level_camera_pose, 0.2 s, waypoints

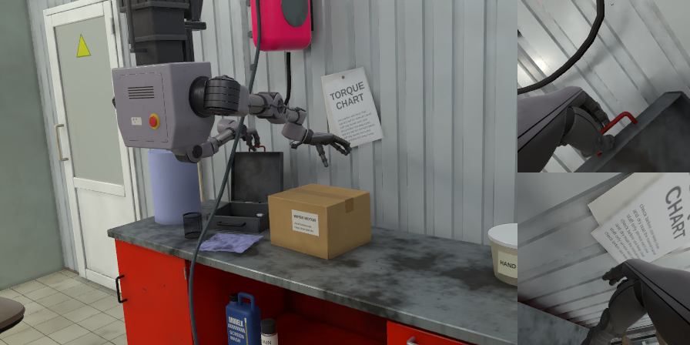R 300 378 2189, 51 79 -33, 81 -32 50, 96, tips 15 -12 123, 26 105 124, 5 106 125, -16 106 122, -40 102 103. L -39 353 2510, 28 87 41, -49 50 -71, 13, tips 15 -32 124, 21 -58 126, 5 -60 125, -11 -41 66, -27 -38 59. Base. Camera 680, -1 19 98, 100 7 0
R575594797551579467581468550096t500500500i500500500m500500500r500500500l500500500 L490588878528587541451550429013t500500500i500500500m500500500r500500500l500500500 B500500500

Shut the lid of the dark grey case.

L490589877528587541451550429004t500496500i499506500m500505500l500500501
